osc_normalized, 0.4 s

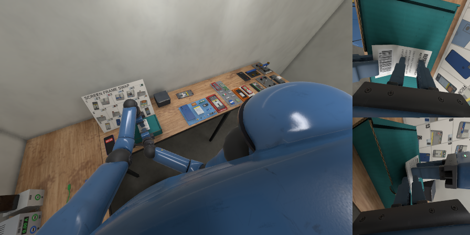R 528 -31 93, 88 -8 -47, 47 -4 88, 10. L 602 -37 80, 0 -6 -100, 100 -9 1, 28. Base. Camera 89 -35 835, 48 -28 -83, -50 -87 0

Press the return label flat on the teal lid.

[-0.283, 0.001, 0.057, 0.002, 0.004, 0.001, 0.59, 0.000, 0.000, 0.000, 0.000, 0.000, 0.000, 0.40, 0.000, 0.000, 0.000]
